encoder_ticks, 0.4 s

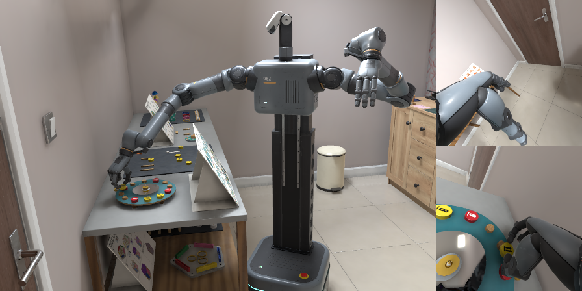R joints 32 74 -57 65 78 -26 18, 594 -609 55, 0 0 -100, 97 -24 0, 13, tips 17 25 108, 26 65 110, 6 45 64, -14 43 56. L joints 13 75 24 127 77 -99 33, 477 375 451, 0 0 -100, -100 0 0, 96, tips 17 13 122, 29 -106 123, 6 -107 125, -18 -107 121. Torso joints 720. Base. Camera 1896 459 736, -87 -39 -30, -39 92 -5
2412,2890,1404,2788,2934,1753,2251,13,17,25,108,26,65,110,6,45,64,-14,43,56,2201,2898,2323,3498,2920,922,2428,96,17,13,122,29,-106,123,6,-107,125,-18,-107,121,720,0,0,2048

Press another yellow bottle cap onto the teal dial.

2440,2841,1393,2738,2852,1737,2341,0,21,44,99,25,46,98,6,45,64,-13,43,56,2201,2897,2324,3498,2920,922,2429,96,17,13,122,29,-106,123,6,-107,125,-18,-107,121,720,0,0,2048
